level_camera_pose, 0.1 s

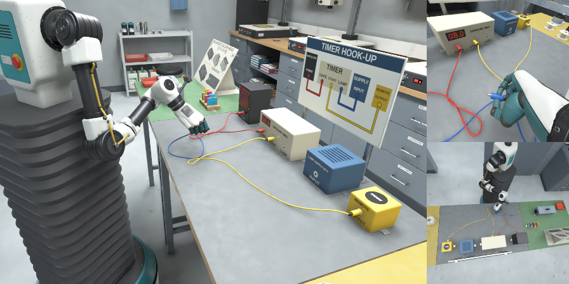R -45 502 1057, 22 89 39, 75 10 -66, 2, tips 18 34 106, 19 57 108, 7 45 62, -10 43 55, -22 42 50. Base. Camera 567, 1 46 89, 100 -1 0
R489626514522589539575510434002t500500500i500500500m500500500r500500500l500500500 B500500500

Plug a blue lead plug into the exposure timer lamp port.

R488626515523589539575510434000t501510494i501491495 B493494489
